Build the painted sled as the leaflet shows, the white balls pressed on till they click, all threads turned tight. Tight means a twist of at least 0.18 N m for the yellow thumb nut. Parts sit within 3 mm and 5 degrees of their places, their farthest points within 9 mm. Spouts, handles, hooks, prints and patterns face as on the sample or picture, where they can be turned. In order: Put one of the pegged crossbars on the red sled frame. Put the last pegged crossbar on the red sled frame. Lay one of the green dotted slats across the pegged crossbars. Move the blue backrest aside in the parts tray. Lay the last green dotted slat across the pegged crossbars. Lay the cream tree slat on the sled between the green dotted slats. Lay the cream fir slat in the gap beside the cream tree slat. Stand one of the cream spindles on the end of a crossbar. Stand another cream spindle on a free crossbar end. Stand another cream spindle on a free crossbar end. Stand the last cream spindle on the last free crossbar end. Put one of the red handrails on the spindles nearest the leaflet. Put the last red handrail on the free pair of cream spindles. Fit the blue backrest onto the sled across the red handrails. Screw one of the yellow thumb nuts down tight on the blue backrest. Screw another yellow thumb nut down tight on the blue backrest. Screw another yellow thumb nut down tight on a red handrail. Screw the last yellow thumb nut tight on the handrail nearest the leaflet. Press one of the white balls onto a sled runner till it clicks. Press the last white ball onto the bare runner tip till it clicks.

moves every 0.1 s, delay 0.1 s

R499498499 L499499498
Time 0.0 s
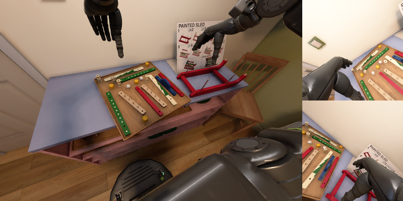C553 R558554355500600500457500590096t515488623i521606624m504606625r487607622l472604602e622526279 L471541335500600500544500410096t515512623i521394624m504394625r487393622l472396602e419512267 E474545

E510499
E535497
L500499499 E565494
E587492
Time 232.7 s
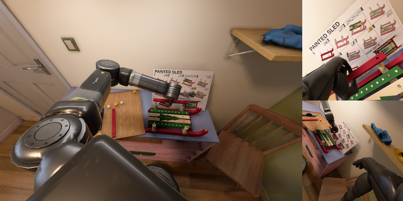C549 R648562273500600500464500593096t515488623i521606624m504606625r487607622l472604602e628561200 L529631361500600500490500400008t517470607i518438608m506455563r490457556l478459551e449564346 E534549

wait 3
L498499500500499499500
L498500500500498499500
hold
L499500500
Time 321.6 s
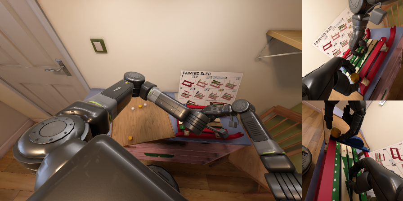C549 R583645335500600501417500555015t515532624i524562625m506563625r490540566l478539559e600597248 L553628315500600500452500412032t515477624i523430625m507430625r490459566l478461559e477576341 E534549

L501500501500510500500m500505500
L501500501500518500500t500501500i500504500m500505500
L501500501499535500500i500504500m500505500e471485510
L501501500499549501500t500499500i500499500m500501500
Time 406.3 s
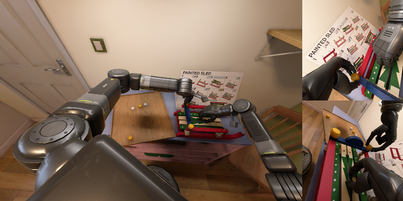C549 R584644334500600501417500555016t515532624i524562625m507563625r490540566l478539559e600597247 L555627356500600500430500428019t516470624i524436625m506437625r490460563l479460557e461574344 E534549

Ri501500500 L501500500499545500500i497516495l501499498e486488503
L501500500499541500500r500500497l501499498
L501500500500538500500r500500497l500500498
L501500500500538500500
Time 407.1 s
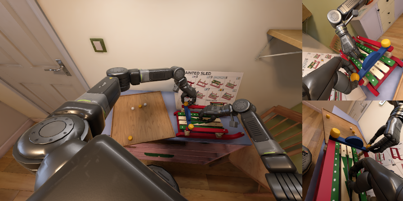C549 R584644334500600501417500555016t516532624i524562625m507563625r490540566l478539559e600597247 L555627356500600499407500538019t515470624i524436625m505437625r490459558l479459552e460572345 E534549

L501500500500547500500t501475491i498514495m501514494
L501500499500543500500t501480493i498512496m501512495r500499499l500499499
L501500499500527500500r500499499
Lt501477492
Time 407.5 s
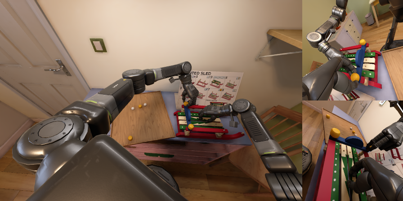C549 R584644334500600501417500555016t516532624i523563625m507563625r490540566l478539559e600597247 L555627356500600499446501584020t515471624i524437625m507437625r490458557l478458551e478572341 E534549

Lt501473491i498513496m499513495r500499499
L499500500501500501500t502471489i497514495m499514494
hold
L500500500500499501500t501486496i499507498m500507497
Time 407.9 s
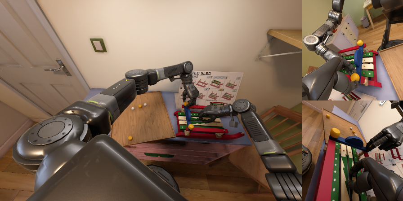C549 R584644334500600501417500555016t516532624i523563625m507563625r490540566l478539559e600597247 L555627356500600500449500586019t515471624i524437625m506437625r490458556l478458551e482572340 E534549

L500500500500497501500t500501500i501500500m501500500
Ri501500500 L500500500501492500500i501499500m501499500
Rt496489502 L500501501501485500500t500501500i500498500m500498500e479500507
L500501501501472500500t501501500i500497500m500498500
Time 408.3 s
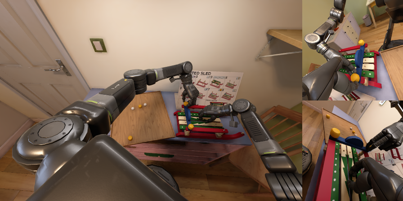C549 R584644334500600501417500555016t516532624i524563625m507563625r490540566l478539559e600597247 L555627356500600500443500582023t514474624i525436625m507436626r490458556l478458551e480572341 E534549

Ri500499500 L500500501500459501500t501503500i500496500m500497500
L500500501500452500500t501505500i499495500m500494500r500501502l500501501
L500500500500455499500t500503500m500494499r500502506l501502505e461493507
L501500500500460499500t500501500m500497499r500501505l500501504
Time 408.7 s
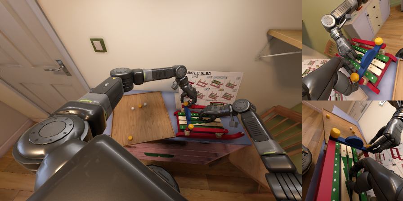C549 R584644334500600501417500555016t515532624i524562625m507563625r490540566l478539559e600597247 L555628357499600500407499538032t515477624i524431625m506431626r490458557l478459552e465572344 E534549

L502499500500462499500r500501503l500501503
Ri500501500 L502499500500462500500t500499500m500501500r500499504l501502503
L502500499499461500500l501502503e493498500
L502500500499461500500
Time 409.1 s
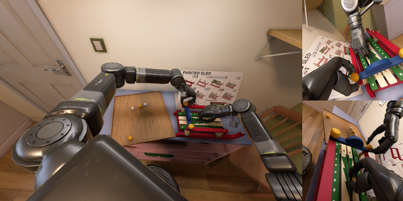C549 R584644334500600501417500555016t515532624i524562625m507563625r490540566l478539559e600597247 L555627356499600500401499485033t515477624i523429625m506429625r490459563l479461557e456567346 E534549

Rt498489502 L501501501500458500500r500500502
L502500501501455500500l500499501
L503500500500451500500
L503500501500446500500r500501501e537511494
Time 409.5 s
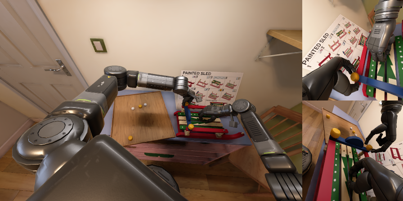C549 R584645334500600501417500555016t515532624i524562625m507563625r490540566l478539559e600597247 L555628356500600499428500431033t515477624i523429625m506429625r490459565l479461559e458570345 E534549

L502500501500441500500l500500501
L502500501500439501500e551509487
L501500500500448501500
L501500500500470502500
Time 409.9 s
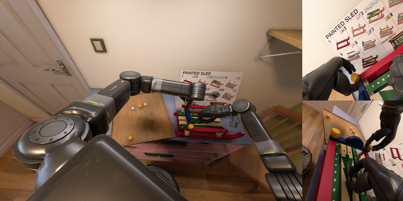C549 R584644334500600501417500555016t515532624i524562625m507563625r490540566l478539559e600597247 L555627357502600499502499400033t515477624i523429625m506429625r490460566l479461560e474575342 E534549

L500501500
L500500500500498501500
Ri499499500
hold
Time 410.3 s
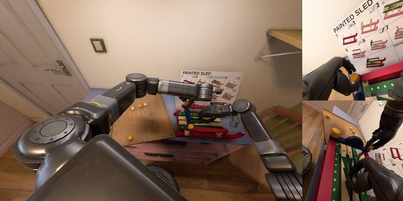C549 R584644334500600501417500555016t516532624i524563625m507563625r490540566l478539559e600597247 L555627356501600500519500402033t515477624i523429625m506429625r490460566l479461560e481576339 E534549

Lt500498500i500502500m500501500
L501501501500501500500t500495500i500505500m500504500
L501501501500503500500i500505500
L501500501500507500500t500495500i500505500m500504500
L501500501500512500500t500501500i500505500m500504500
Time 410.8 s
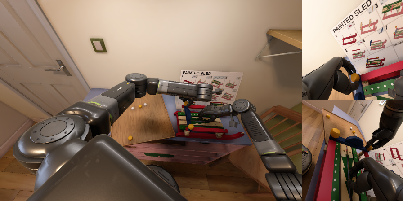C549 R584644334500600501417500555015t515532624i523562625m507563625r490540566l478539559e600597247 L555628356501600500516500401026t515474625i523433626m506433625r490460566l479461560e481576340 E534549

Ri501500501 L501500501500523500500i500501500m500504501
L501500501500536500500m500504500
L501500500499545500500t500494499i500504499m500500499e462490511
Ri501502500 L501500499499547500500t501482495i499510497m500505497r500500498l500499498
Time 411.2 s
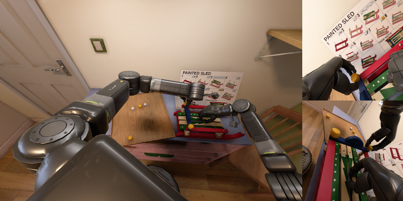C549 R584644334500600501417500555016t516531624i524561626m507563625r490540566l478539559e600597247 L555628357500600500477500403025t516475625i524435626m506437625r490460566l479461560e473575342 E534549

L502500499500547500500t502471490i498515495m499510495r500500497l501500497
L501500500500546500500t502469488i497518494m499513494e471490505
Ri500502500 L501500499500546500500t502472490i497517494m499512495r500500497l501499497
L501500499499545500500t501478492i498515495m500509496r500500497l501500497e486485504
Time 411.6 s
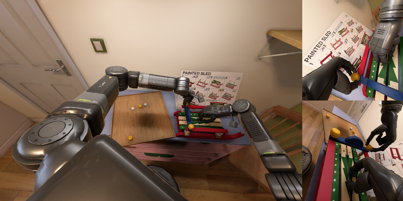C549 R584645334500600501417500555016t516531624i524562625m507563625r490540566l478539559e600597247 L555628356499600500422499438020t516470624i523435626m505437624r491460563l479461557e459571345 E534549

L501500499499543500500t501475491i498517494m500511496
L502500499499540500500t500473489i498519493m501512495r499500497l500500498
Rt497490501 L502500499500538500500t500472489i498520493l500500498
L501500499500539500500t499472489r500500497
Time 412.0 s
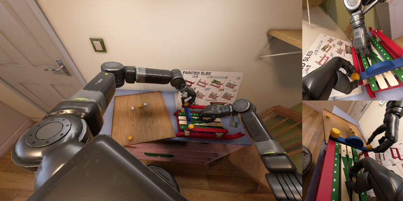C549 R584644334500600501417500555016t516531624i524563625m507563625r490540566l478539559e600597247 L555627357499600500400499492020t518470624i523435626m506438624r490460560l479461554e455566346 E534549

L501500498499539500500t498472489r500499497l500499498
Rt497491502 L501500498499542501500
L500500498499545501500
L500500497499538500500e535501494
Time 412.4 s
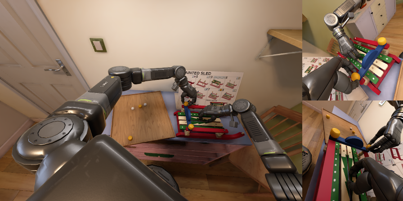C549 R583644334500600501417499555017t516531624i524563625m507562625r490540566l478539559e600597247 L556627357500600500412500547019t520470624i525435626m506438624r490459557l479460552e463570345 E534549

Ri499501501 L499500497499526500500t494472489r500498499l500499499
Rt497492503i499500501m499500501 L500499500500491501500
Lt491472489m500509496
Rt497492502 L500499500500492500500
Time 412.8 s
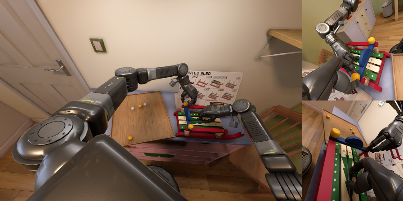C549 R583644334500600501416499555016t515532624i523563626m506563626r490540566l478539559e600597247 L555628357500600500419500558019t519470624i525435626m506438625r490457556l478459551e470571344 E534549

Rm500500499 L501500500
hold
Ri501500500 Lt496483494i498512496m500507497
L501501499500499501500t499497500i500502500m500501500
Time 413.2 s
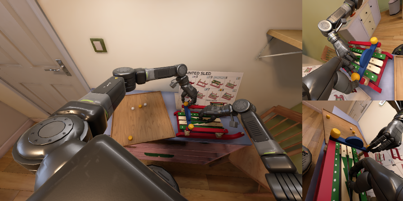C549 R584644334500600501416499555016t515532624i523562626m506562625r490540566l478539559e600597247 L556628357501600500418500557019t518470624i525435626m506438625r490457556l478458551e468571344 E534549

Rt498491501 L501501498500495501500t500501500i500499500m500499500
Ri500500499 L501501499500488501500t500501500i500498500m500498500
L501501499499479501500t500501499i500497500m500497500
L501501499499469500500t500501500i500497500m500497500
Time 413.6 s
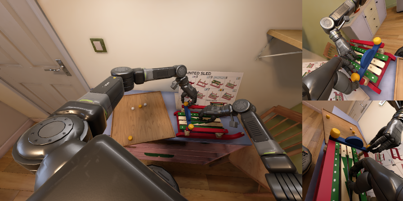C549 R584645334500600501417499555017t516531624i524562625m506563625r490540566l478539559e600597247 L556628357499600500411499546024t518473624i525433626m506436625r490457556l478458551e465571344 E534549

L501500500500463500500t500504500i499496500m500494501r500501502l500501502
Rt498492502 L501499500500461500500t499504500m500495500r500501504l500501503
L502499499500462500500t498503500r500503505l501502506e488498501
L502500499500461500500t498501500r500501506l500501504e492518496
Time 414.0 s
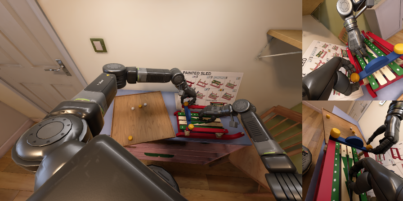C549 R584645334500600501417500555017t515531624i524563625m506563625r490540566l478539559e600597247 L556628356499600500400499496033t517477624i524429626m506430625r490458559l478459553e457568346 E534549

Ri500499501 L502501500500457500500e499529493
Rt498492503 L501500502500456500500t499499500r500500504l500500502
Rt498493503 L502499502500470499500i500501500
hold
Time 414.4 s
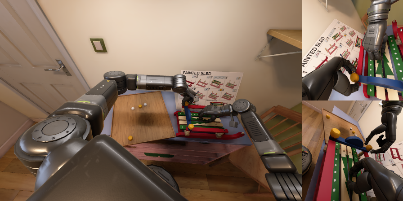C549 R584644334500600501417499555016t515531624i524562626m506563625r490540566l478539559e600597247 L556628356500600499418500442033t515477624i524429626m506430625r490460564l478461557e456576344 E534549

Lr500500501l500500502
L501501501500500501500
Rt498491501i500499499
hold
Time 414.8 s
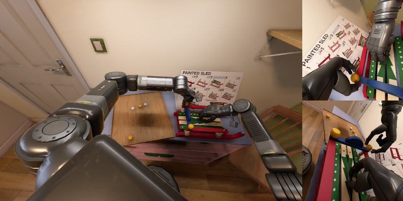C549 R584644334500600501417500555015t516533625i524562626m506563625r490540566l478539559e600597247 L556628357500600499421500439032t515477624i524430626m506430625r491460566l478461559e457576344 E534549

Lt500495500i500507499m501504500
Rt498490501i500501500
Rt498490502 Lt500495500
Lt500501500i500504500m500504500
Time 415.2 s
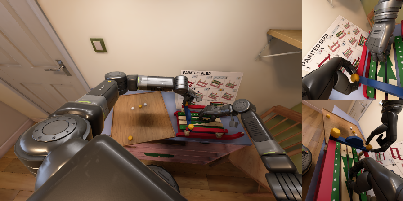C549 R584644334501600501417500555015t515533624i524562625m506563625r490540566l478539559e600597247 L556628357500600499421500439025t515474625i524435625m507433625r491460566l478461559e457576344 E534549

L501500500500501500500t500501500i499499501m500504501
L501500500500502500500i499499500m500504500
L501501500500505500500t500498500i499501500m499500500
Rt498489502 L501501500500510500500t501484496i499509497m499506497r500500499l501500499
L501500500500514500500t502476492i499513496m499510495r500500497l501500497
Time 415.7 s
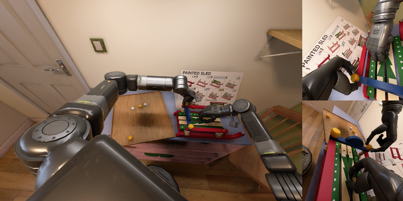C549 R584644334500600501417500555015t516533624i524562625m506562625r490540566l478539559e600597247 L556628356500600500419500441025t515475625i523435626m506436625r491460566l478461559e457576344 E534549

L501500501500518501500t502479494i499511497m500509497
L501500501500521500500t501477492i498512496m500510496r500500497
Rt498490503i500501501 L502500500500522500500t500474490i497515495m500511495r500500497l500500498
L502500499500522500500t498470488i497517494m500512494l500500498
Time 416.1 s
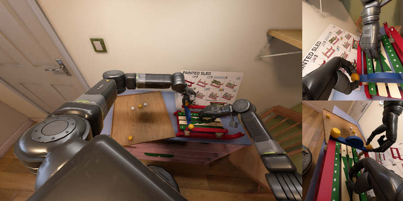C549 R584645334500600501417500555015t515532624i524562625m506562625r490540566l478539559e600597247 L556628357500600500407500463020t519472624i524436625m506438624r491460563l479461556e455575344 E534549

L502500499500523500500t497467486i498519493m500513494r499500497l501499498
Ri500502500 L502500499500520500500t495464484i498521492m500514493r499500497l501499498
L502500498500514500500t493465484l500499498
Rt498489502 L501500500500495500500t491465484m500513494r500499497l500500498
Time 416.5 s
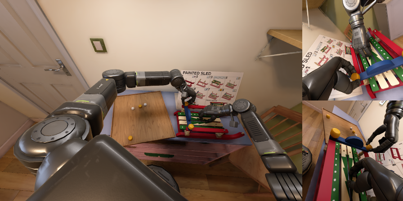C549 R584644334501600501417500555015t516532625i524562626m506562625r490540566l478539559e600597247 L556628357500600500400500491018t524471624i523436626m505439624r490460560l479460554e455574344 E534549

Ll500500498
Ri500499500 Lt490464484l500499498
hold
Lt491465484r500498499
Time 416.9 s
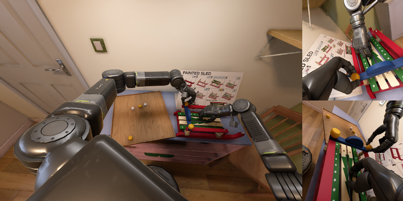C549 R584644334501600501417500555016t515532625i524563626m506562625r490540566l478539559e600597247 L556628357501600500401501486019t522471624i523436626m506439624r490459557l478459551e455574344 E534549

Lt494478492i499513496m500508496r500499500
Lt499496499i500502499m500502499r500501500
Rt498488501 L501499500t500501500i500499500m500499500r500501501l500501500
L502498500t499501500i499499500m500498500
Lt499502500i500499500m500498500
Lt499502500i500498500m500497500
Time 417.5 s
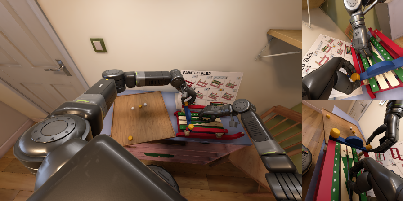C549 R584644334500600501417500555016t516531624i523561625m506562625r490540566l478539559e600597247 L556627357500600500401500487023t523473624i523434626m505437625r490459557l478459551e455574344 E534549

Rt498490502 Lt497506500i500493500m500493500r500500502l501500501
Lt494506500i500494500m500493501r500502503l501501505
Ri501502500 Lt494504500i500496500r500501506
Rt498491502 L501500500t495501500m501497500r500500504l500501503
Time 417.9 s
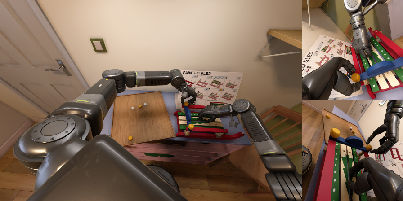C549 R584644334500600501417500555016t515531624i523561625m506562625r490540566l478539559e600597247 L556627357500600500401500487035t519479624i524428626m506430625r490460559l479460554e455574344 E534549

Lr500500503l500500502
Lt499499500r500500502l500500502
Ri500501501 L501500499r500500502
Rt497491503 Lr500500502l500500502
Lr500500502l500500502
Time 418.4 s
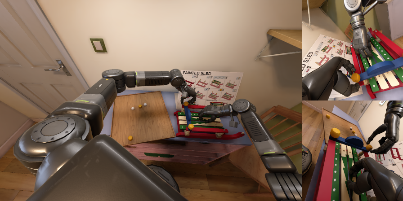C549 R584644334500600501417500555016t516531624i524562625m506562625r490540566l478539559e600597247 L556627357500600500401500487036t516479624i524428626m506428625r490460564l478460557e455574344 E534549

Lt499500500
hold
hold
R501514496
R499510498
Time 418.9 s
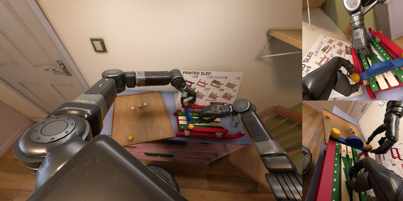C549 R584644334500600501417500555015t515532625i524563626m506562625r490540566l478539559e600597247 L556627357500600500401500487036t515479624i524428626m506428625r490460566l478461559e455574344 E534549

R497505499t498490501
R496500500i500499500
R498495499t499493500
R499490498
